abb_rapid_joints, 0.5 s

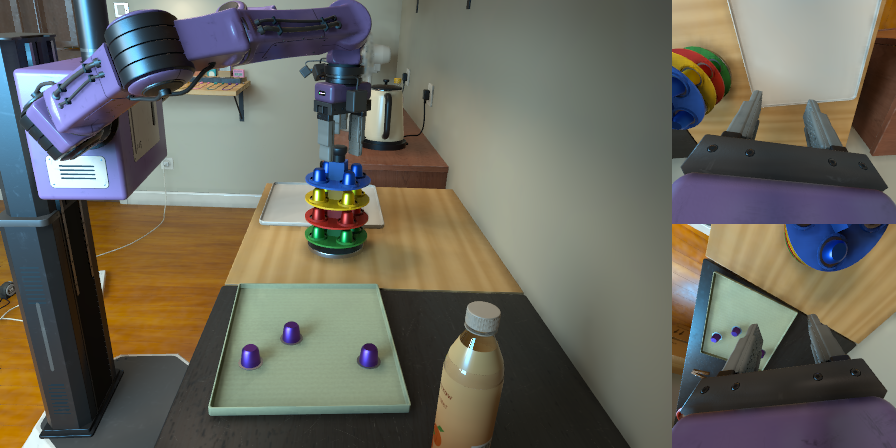R joints 125 41 67 86 78 114 -123, 540 -214 265, 0 1 -100, 80 60 1, 60. L joints 129 25 54 79 -22 -99 50, 564 153 236, 0 0 -100, 35 94 0, 56. Torso joints 647. Base. Camera 457 -1099 490, 8 92 -38, 100 -7 3
T_ROB_R: MoveAbsJ [125.2,40.6,67.5,86.2,78.4,114.0,-123.1], vmax, fine, tool0;
T_ROB_R: g_MoveTo 60.5;
T_ROB_L: MoveAbsJ [129.0,25.3,53.6,78.9,-21.6,-99.5,50.0], vmax, fine, tool0;
T_ROB_L: g_MoveTo 55.6;
Set_torso [646.7];
Set_base [0.0,0.0,0.0];

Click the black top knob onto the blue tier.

T_ROB_R: MoveAbsJ [125.4,42.1,66.5,87.0,77.8,113.9,-124.1], vmax, fine, tool0;
T_ROB_L: MoveAbsJ [129.1,25.3,53.6,78.9,-21.7,-99.5,50.0], vmax, fine, tool0;
